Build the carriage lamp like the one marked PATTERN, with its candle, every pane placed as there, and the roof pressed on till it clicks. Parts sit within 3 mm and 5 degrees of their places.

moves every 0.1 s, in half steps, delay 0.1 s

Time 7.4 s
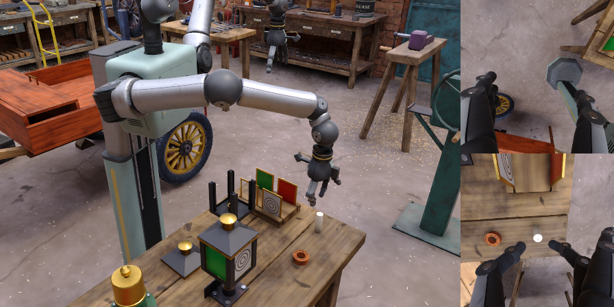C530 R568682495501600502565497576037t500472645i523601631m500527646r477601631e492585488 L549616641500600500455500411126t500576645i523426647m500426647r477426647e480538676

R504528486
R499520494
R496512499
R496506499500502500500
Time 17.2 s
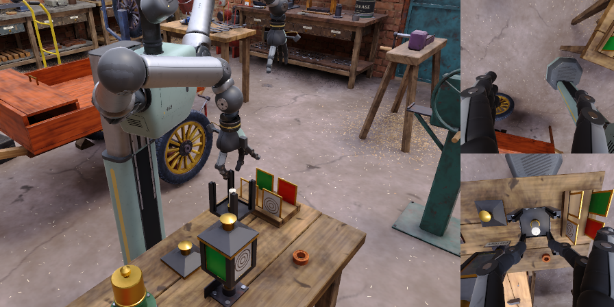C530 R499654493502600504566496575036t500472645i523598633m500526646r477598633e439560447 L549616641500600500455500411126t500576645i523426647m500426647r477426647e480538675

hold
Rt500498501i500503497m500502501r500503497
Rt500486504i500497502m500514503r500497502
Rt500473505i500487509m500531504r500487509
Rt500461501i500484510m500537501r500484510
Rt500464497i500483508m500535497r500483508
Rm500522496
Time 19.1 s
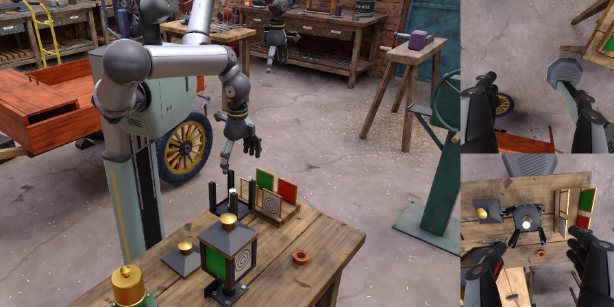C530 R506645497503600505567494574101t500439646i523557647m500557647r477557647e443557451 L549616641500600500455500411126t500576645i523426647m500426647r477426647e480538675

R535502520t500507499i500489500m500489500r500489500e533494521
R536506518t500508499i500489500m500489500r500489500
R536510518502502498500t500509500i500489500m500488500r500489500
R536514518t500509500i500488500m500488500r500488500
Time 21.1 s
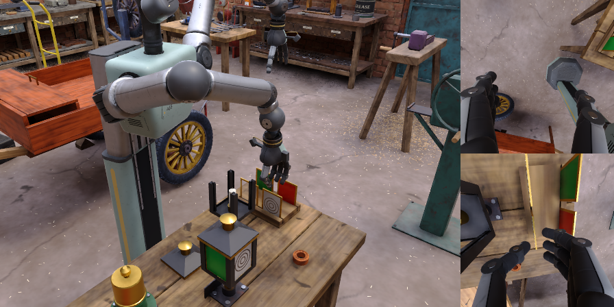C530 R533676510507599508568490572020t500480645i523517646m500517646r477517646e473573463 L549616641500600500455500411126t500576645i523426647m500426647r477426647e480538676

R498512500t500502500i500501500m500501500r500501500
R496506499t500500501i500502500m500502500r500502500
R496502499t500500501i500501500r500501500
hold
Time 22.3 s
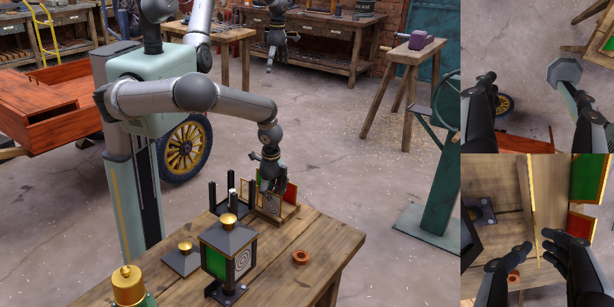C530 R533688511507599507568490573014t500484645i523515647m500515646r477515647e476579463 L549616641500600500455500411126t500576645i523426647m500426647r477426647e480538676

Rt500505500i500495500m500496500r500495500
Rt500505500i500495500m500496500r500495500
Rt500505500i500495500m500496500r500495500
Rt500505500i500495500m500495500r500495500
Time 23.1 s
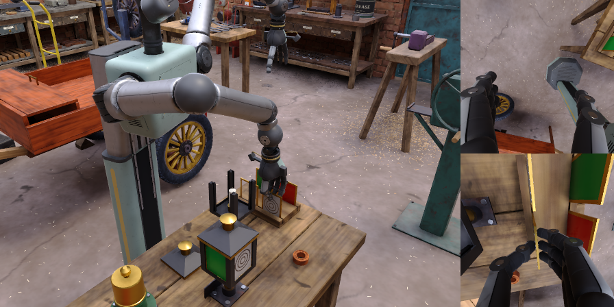C530 R532688510507599507568490573001t500489646i523508647m500507647r477508647e476580463 L549616641500600500455500411126t500576645i523426647m500426647r477426647e480538676

R498444502500490500500t500518491i500491497m500494496r500492497
R496434501500482500500r500491497
R496426499500472500500i500491496m500493496e481452507
R496422499500466500500m500493497e478446511
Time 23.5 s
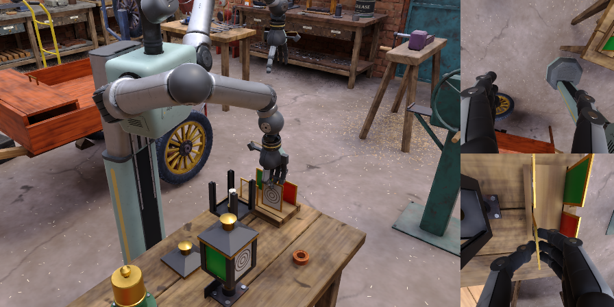C530 R532676511506599508560490579000t500491645i523507647m500507646r477507647e473574463 L549616641500600500455500411126t500576645i523426647m500426647r477426647e480538676

R498420500500464500500e480450513
R496420497500462500500e478454513
R494422497502462500500e478456513
R494424497502464500500e479458515
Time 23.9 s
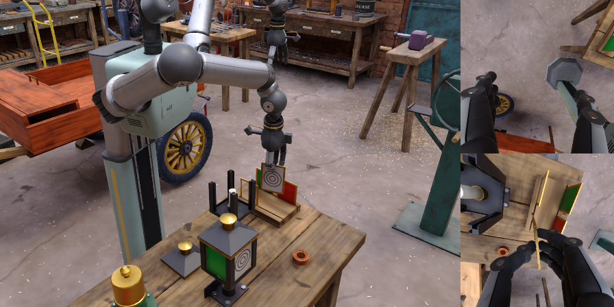C530 R532659510504599510536489593000t500491645i523507646m500507646r477507647e468563465 L549616641500600500455500411126t500576645i523426647m500426647r477426647e480538675

R493428495500464500500e479458517
R491432494500462500500
R487436492500462500500
R486438488500462500500
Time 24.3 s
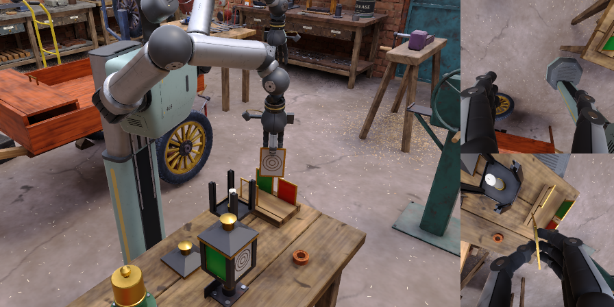C530 R531644509501599511509489599000t500491645i523507646m500507646r477507647e463553468 L549616641500600500455500411126t500576645i523426647m500426647r477426647e480538676

R482444485500464500500
R480450483500464500500
R477456478500462500500
R472464475500462500500e472472512
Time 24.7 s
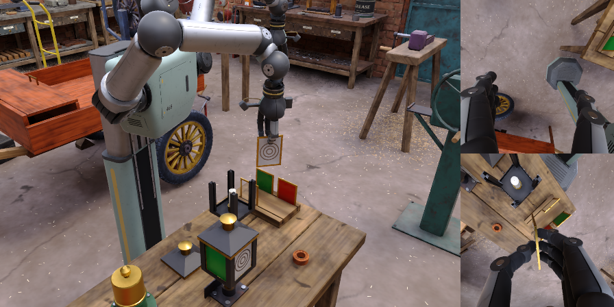C530 R528632506498599511481489597000t500491645i523507646m500507646r477507647e457546471 L549616641500600500455500411126t500576645i523426647m500426647r477426647e480538676

R465474468500464500500e469474505
R458484461500462500500e466480497
R451498454500462500500e466494482
R445510449500464502500e467508468
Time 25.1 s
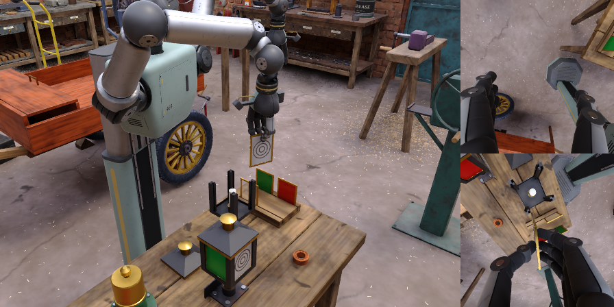C530 R520628498495599510454488588000t500491645i523507646m500507646r477507647e449541471 L549616641500600500455500411126t500576645i523426647m500426647r477426647e480538676

R446514445500464502500
R448516447500464500500e467510468
R460518461500470500500e479516468
R475520478498478500500e495516479
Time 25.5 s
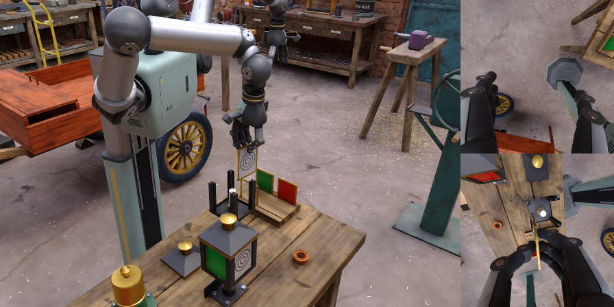C530 R509631487492599509432488573000t500491645i523507646m500507646r477507647e441543464 L549616641500600500455500411126t500576645i523426647m500426647r477426647e480538675

R487516492498486500500e503508492
R494510499
R498506500500498500500
R498504500
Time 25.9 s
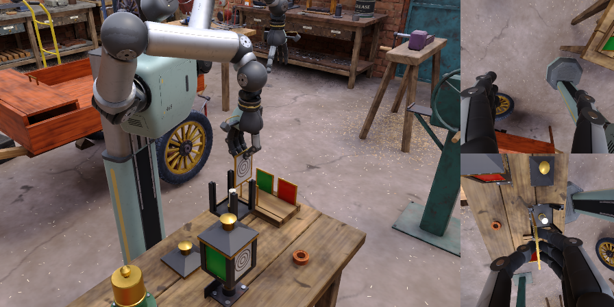C530 R507634485491599508426488567000t500491645i523507646m500507646r477507647e440545460 L549616641500600500455500411126t500576645i523426647m500426647r477426647e480538676

R498502500
hold
hold
hold
R498504500
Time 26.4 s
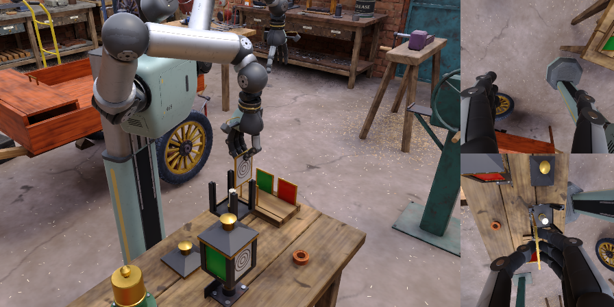C530 R507635485491599508426488566000t500491645i523507646m500507646r477507647e440545460 L549616641500600500455500411126t500576645i523426647m500426647r477426647e480538676

R498508498498502500500
R498510498
R498510498
R498508500
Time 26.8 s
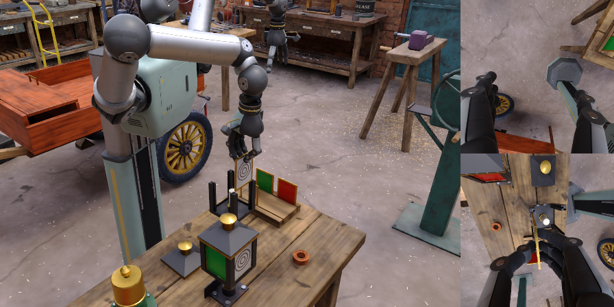C530 R508637485491599507427489567000t500491645i523507646m500507646r477507647e441546460 L549616641500600500455500411126t500576645i523426647m500426647r477426647e480538676

R496506499500500498500
R496504499
R496504499
R498506500
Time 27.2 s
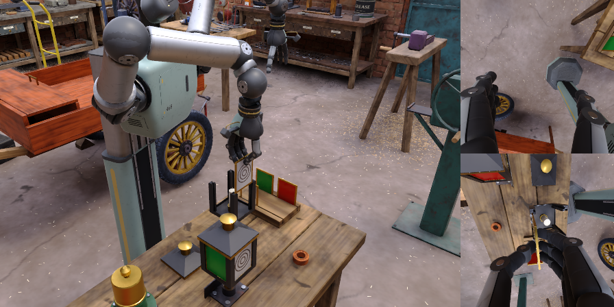C530 R507639485492599507427489567000t500491645i523507646m500507646r477507647e441547459 L549616641500600500455500411126t500576645i523426647m500426647r477426647e480538676

R498506500
R498504500
hold
hold
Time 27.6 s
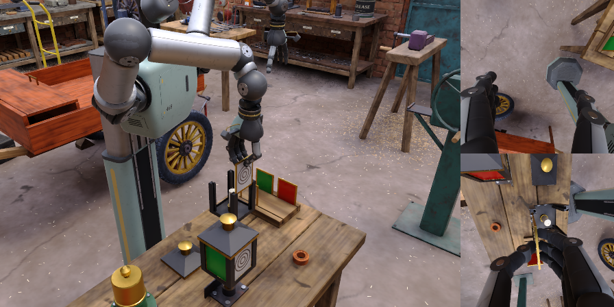C530 R508640485492599507427489567000t500491645i523507646m500507646r477507647e442548458 L549616641500600500455500411126t500576645i523426647m500426647r477426647e480538676

hold
R496508501
R496520499
R498530500
R498536500e517532480
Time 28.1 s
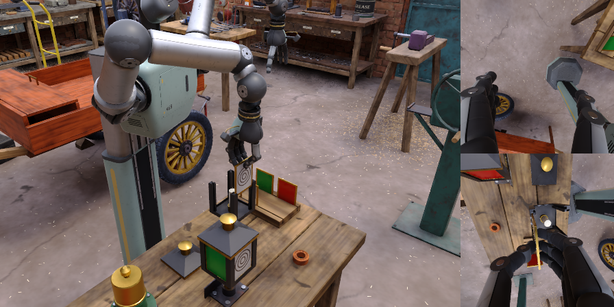C530 R507642485492599507426489567000t500491645i523507646m500507646r477507647e442549458 L549616641500600500455500411126t500576645i523426647m500426647r477426647e480538676

R496546499500502500500
R496558497
R496560499
R496558499e521538483
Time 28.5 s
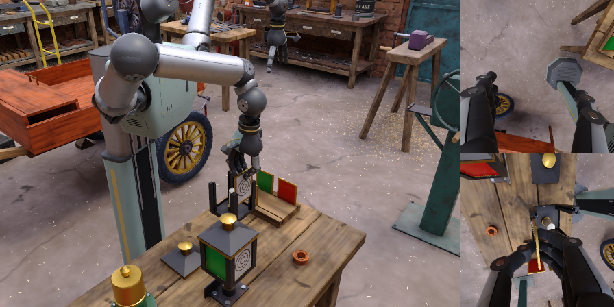C530 R508653485492599507427489568000t500491645i523507646m500507646r477507647e446556454 L549616641500600500455500411126t500576645i523426647m500426647r477426647e480538675

R496548499e519542481
R496536499t500512494i500493497m500495498r500493497e514534486
R496524499t500504498i500497499m500498499r500498499
R498512500t500499500i500501500m500501500r500501500
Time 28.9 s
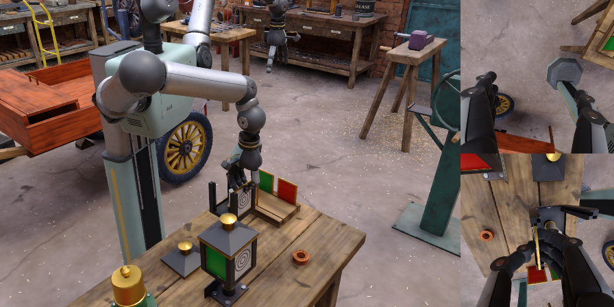C530 R507664485492599508427489567000t500491645i523507646m500507646r477507647e449563450 L549616641500600500455500411126t500576645i523426647m500426647r477426647e480538676

R498506500
Ri500501500m500501500r500501500
Rt500499500i500501500m500501500r500501500
Rt500497500i500503500m500503500r500503500
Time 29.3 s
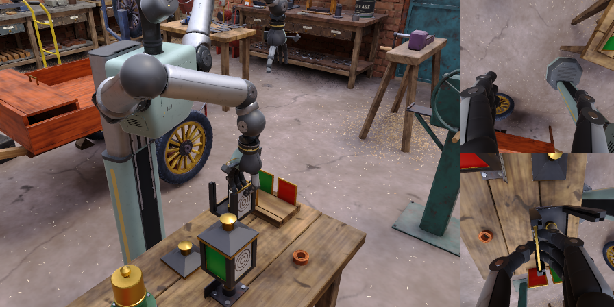C530 R507666485492599507427489567002t500489645i523508647m500509646r477509647e450564450 L549616641500600500455500411126t500576645i523426647m500426647r477426647e480538676

Rt500493500i500507500m500507500r500507500
Rt500492499i500508500m500508500r500507499
Rm500506500
Rt500497500m500503500r500503500
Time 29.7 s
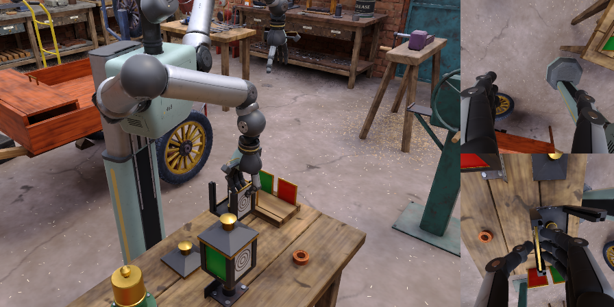C530 R507666485492599507427489567014t500483645i523515647m500515646r477515647e450565450 L549616641500600500455500411126t500576645i523426647m500426647r477426647e480538675

hold
R496482499
R496460499500502500500
R498444502500514500500
